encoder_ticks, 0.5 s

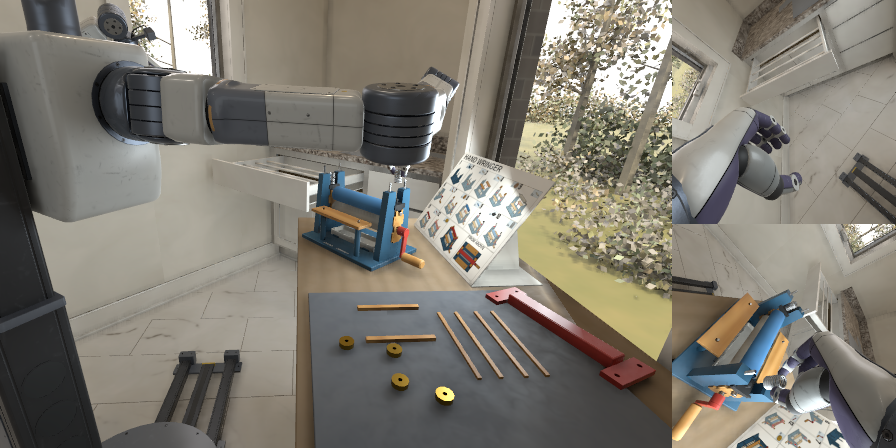R joints 86 77 -77 86 115 -69 -71, 553 -441 1082, 27 -10 -96, 33 94 -1, 6, tips 15 32 125, 15 62 126, 6 45 64, -10 41 58, -22 41 52. L joints 93 73 -57 119 77 -100 51, 471 350 1220, 0 0 -100, -98 -20 0, 42, tips 15 -18 125, 21 -75 125, 4 -76 125, -12 -76 122, -27 -78 109. Torso joints 727. Base. Camera -301 -707 1258, 83 43 -35, 47 -88 4
3024,2929,1172,3032,3358,1266,1241,6,15,32,125,15,62,126,6,45,64,-10,41,58,-22,41,52,3109,2879,1403,3402,2928,905,2631,42,15,-18,125,21,-75,125,4,-76,125,-12,-76,122,-27,-78,109,727,0,0,2048

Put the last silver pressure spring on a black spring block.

3007,2934,1169,3036,3361,1286,1230,0,16,40,123,16,53,123,6,45,64,-11,42,57,-21,41,53,3109,2879,1403,3402,2928,905,2631,42,16,-18,124,21,-75,126,4,-76,125,-12,-76,122,-27,-78,109,727,0,0,2048
